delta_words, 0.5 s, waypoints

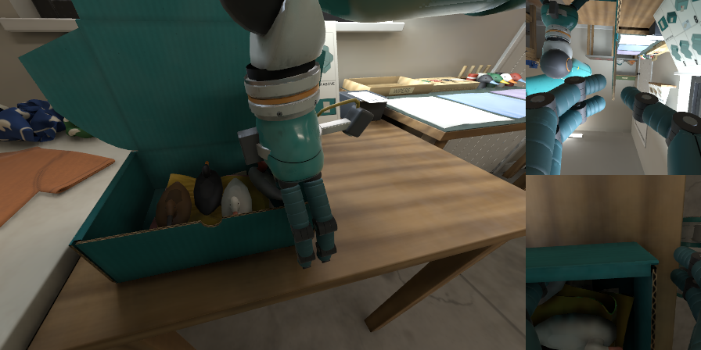R 44 196 169, 17 98 3, 21 0 -98, 112, tips 0 -66 146, 12 63 147, -12 63 147. L -241 -72 250, 91 35 20, -22 1 98, 14, tips 0 16 145, 12 -15 147, -12 -15 147. Base. Head -12 38. Camera 238, 0 61 79, 100 0 0

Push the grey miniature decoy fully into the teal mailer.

R left 3 down 1 near 2 close 1t500500500i500500500m500500500 L right 0 close 1t500500500i500501500m500500500 B500500500
